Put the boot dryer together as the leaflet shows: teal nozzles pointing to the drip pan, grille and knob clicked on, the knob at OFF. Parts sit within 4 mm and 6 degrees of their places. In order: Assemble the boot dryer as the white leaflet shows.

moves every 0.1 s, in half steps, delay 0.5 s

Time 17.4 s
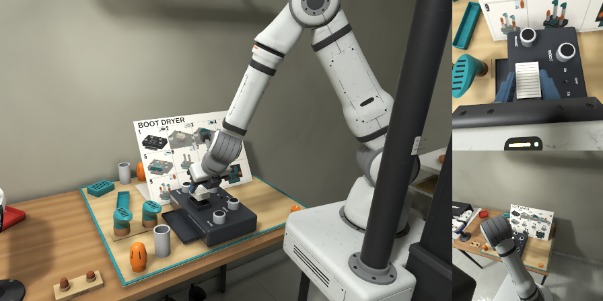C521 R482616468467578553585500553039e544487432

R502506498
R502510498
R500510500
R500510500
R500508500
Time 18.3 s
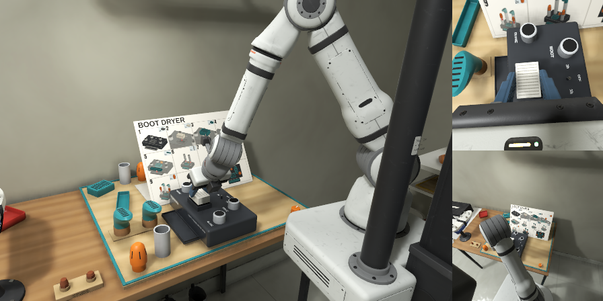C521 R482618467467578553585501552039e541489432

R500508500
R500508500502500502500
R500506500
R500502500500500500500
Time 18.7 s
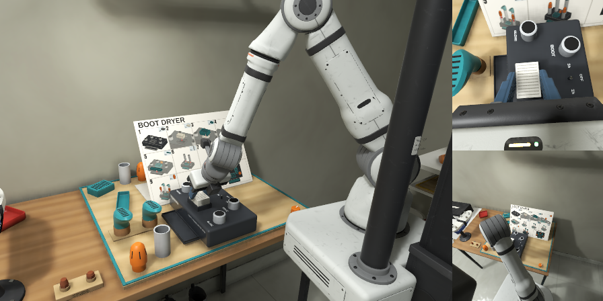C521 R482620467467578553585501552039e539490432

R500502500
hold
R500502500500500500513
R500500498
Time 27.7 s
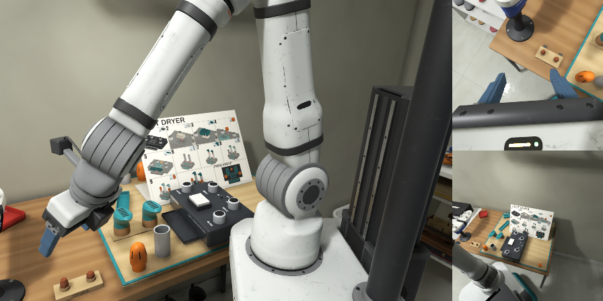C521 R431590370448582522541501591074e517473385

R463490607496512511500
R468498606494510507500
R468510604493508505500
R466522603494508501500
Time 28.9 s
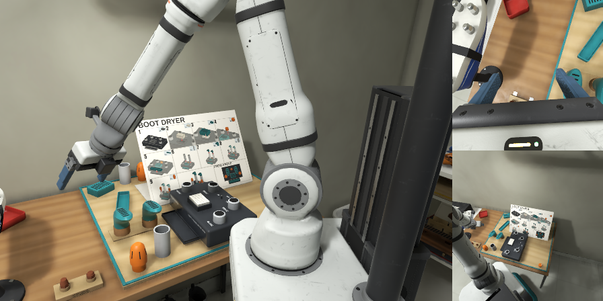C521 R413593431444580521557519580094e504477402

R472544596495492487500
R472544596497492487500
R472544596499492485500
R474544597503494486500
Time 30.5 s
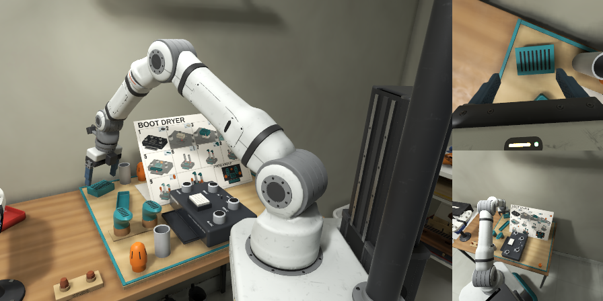C521 R392629509473595514551502586094e467524450

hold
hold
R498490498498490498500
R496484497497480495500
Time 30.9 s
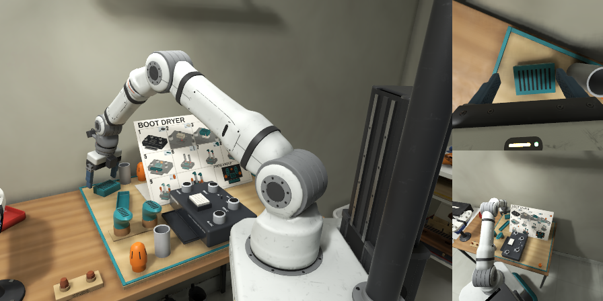C521 R391632511474595516551500586094e466527452

R500482498497472493500
R505488497497466493500
R507490497496464491500
R506490499496464491500
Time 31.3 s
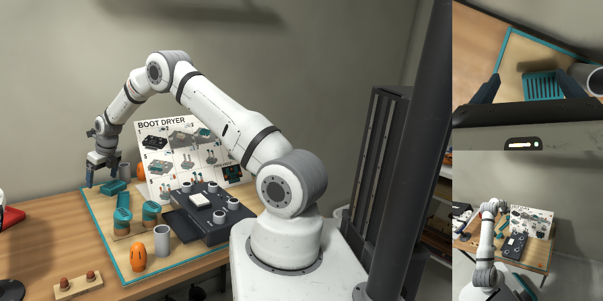C521 R391632511474595516551500586094e466527451

R508492500498464491500
R508492500500464492500
R508492500500464492500
R508494502500464490500
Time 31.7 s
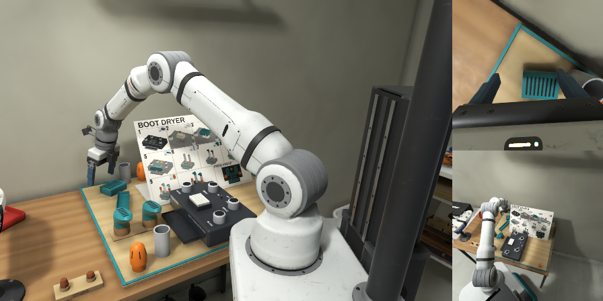C521 R391629511477597507529500596094e466528453

R510496502500464490500
R510498500500464490500
R510500500502464492500
R510502502502464492500
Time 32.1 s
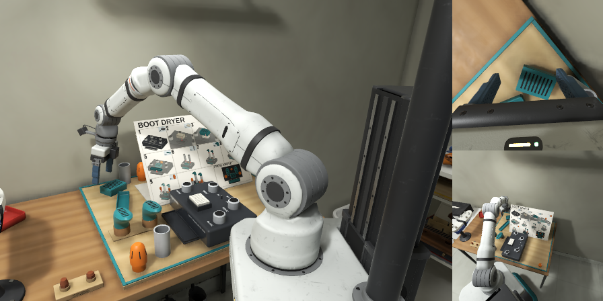C521 R392627511481598502506499600094e466530454

R509504504504464493500
R510504502504464491500
R508504502504464491500
R508504502504464493476
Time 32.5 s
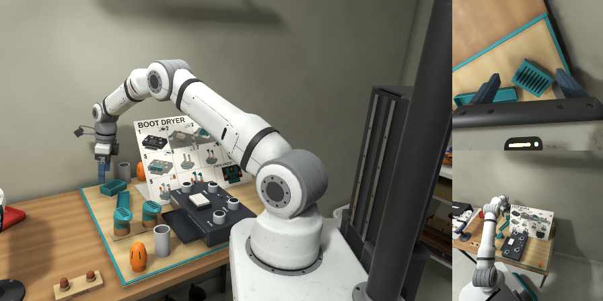C521 R395627511489599498477499597094e465533455

R509506504506464493500
R509504504506464493500
R510506502506464493500
R509508504508464493500
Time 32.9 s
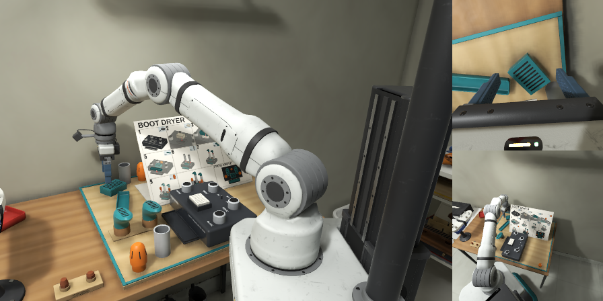C521 R396627511496600499453499588094e464536455

R509508504507464495500
R507508504507466495500
R507514504507470495500
R505518503505476497500
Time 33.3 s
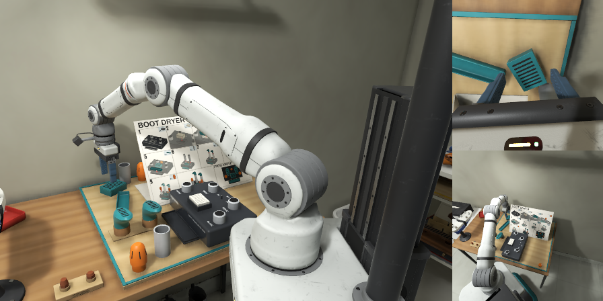C521 R398628512500600502434499575071e463536455

R504514503502486498500
hold
hold
hold
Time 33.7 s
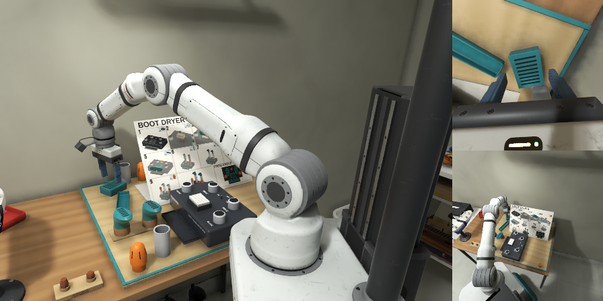C521 R400630513503600507418499557070e463535454

R499518504
R501536506502500500500
R501542504
R500532502
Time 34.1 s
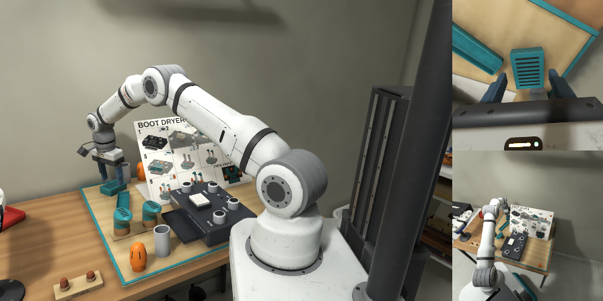C521 R400633513504599510413499549070e463536453

R500518500
hold
hold
R502498500500500500474
hold
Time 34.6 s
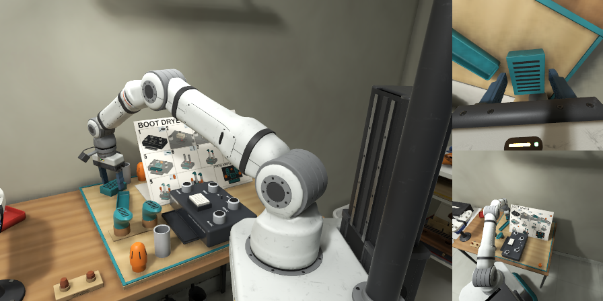C521 R400639514504599510413498549070e461540455

hold
hold
hold
hold
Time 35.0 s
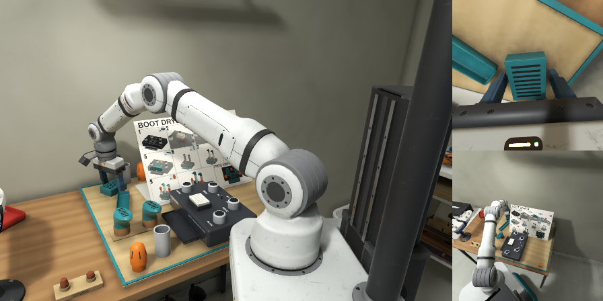C521 R400641514504599510413498549070e461541455

hold
hold
R504478491500498500500
R509454477500494500500
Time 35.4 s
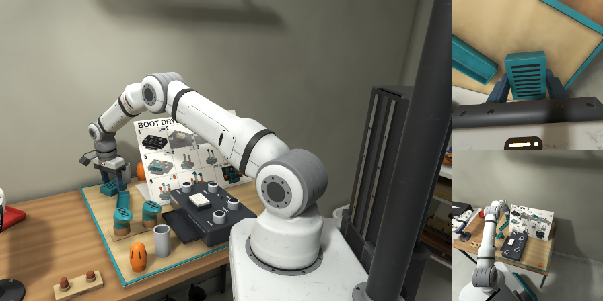C521 R400641514504599510413498549056e461541455

R517430457500488500500
R527422440500480500500
R533418431500474500500
R538420426498472500500
R550430427498468498500
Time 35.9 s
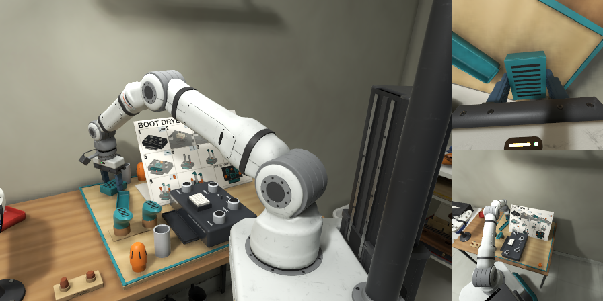C521 R401637512504599511412498548055e462536453

R564442428498466498500
R580462431498464498500
R593480438498462500500
R599494447500462500500
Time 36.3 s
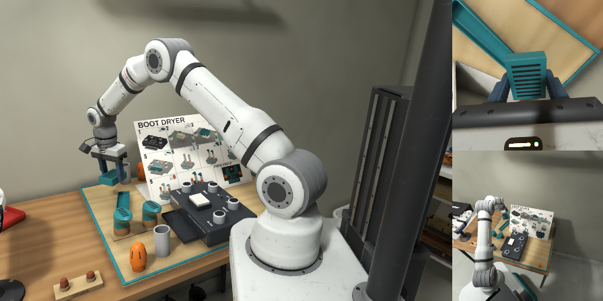C521 R406623500502599512406497535055e467520446

R604500454500462498500
R606504461498462498500
R610506470498462498500
R611506476500464500500
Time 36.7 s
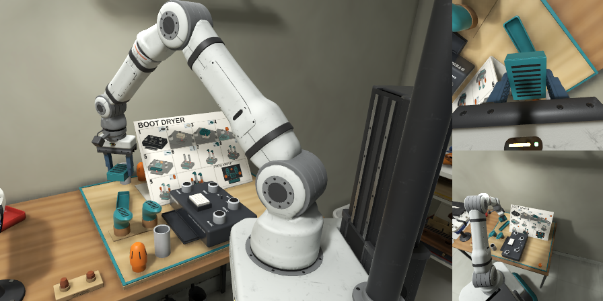C521 R420613486500599512401498511055e477501436

R611508476500466500500
R612508474500468500500
R609508476500470498500
R603508477498474498500
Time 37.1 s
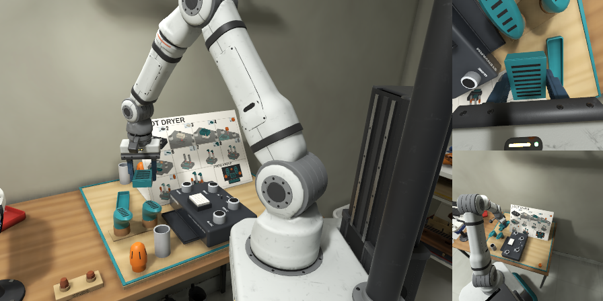C521 R444613476497599512402499480055e493487428

R592510478498480498500
R569514484500488500500
R545516489500492500500
R523512497
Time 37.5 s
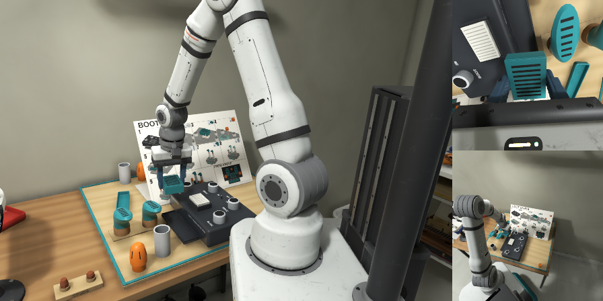C521 R466615470494599511409499458055e506481425

R508506500
hold
hold
hold
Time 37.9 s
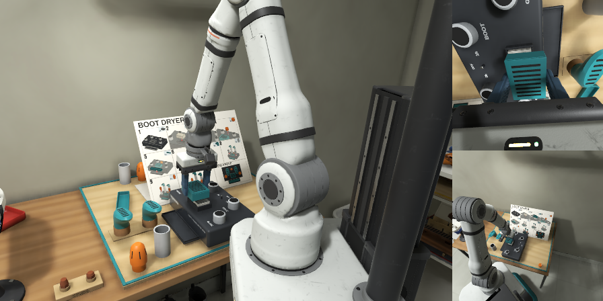C521 R481617467493599511414499449055e512479424

R500502502
R499506504500498500500
R499510504
R500510502
R500510500
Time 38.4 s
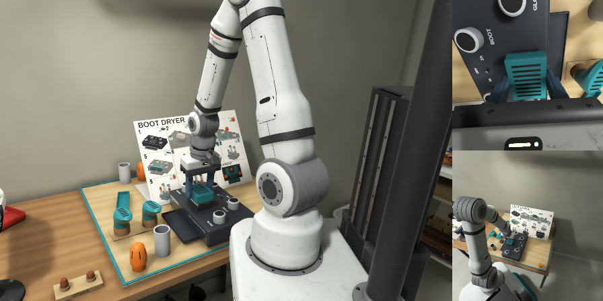C521 R482619466493599510415500448055e512479425

R500510500
R500512500
R500512500
R500510498
